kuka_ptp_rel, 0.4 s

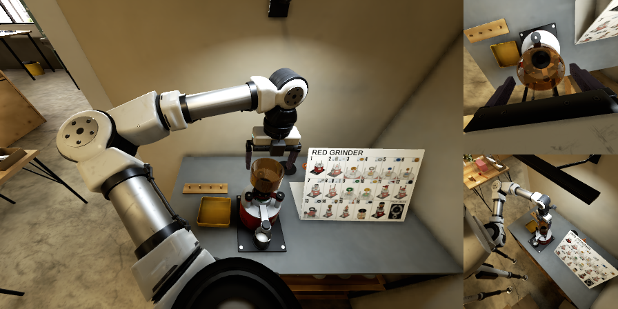R joints -54 109 69 124 62 96 101, 589 -82 308, 0 0 -100, 7 -100 0, 110. Torso joints 668. Base. Head 4 44. Camera 252 5 664, 72 5 -69, 6 -100 0

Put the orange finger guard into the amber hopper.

PTP_REL {A1 6.39, A2 4.06, A3 2.97, A4 -9.29, A5 -2.81, A6 0.05, A7 -9.11}
GRIP(67.6)
